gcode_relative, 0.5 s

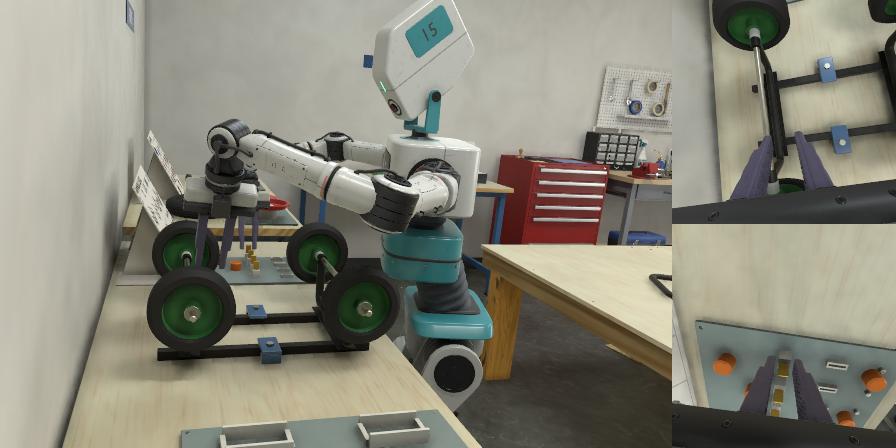R 534 -267 46, -9 29 -95, -95 -30 0, 27. L 497 397 194, 17 -27 -95, -95 -30 -8, 34. Base. Camera 244 1498 533, 1 -98 -22, -100 -3 8

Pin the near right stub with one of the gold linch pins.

T1 G91 G1 X0.0 Y0.1 Z-0.6 A0.0 B0.0 C0.0 S0.8
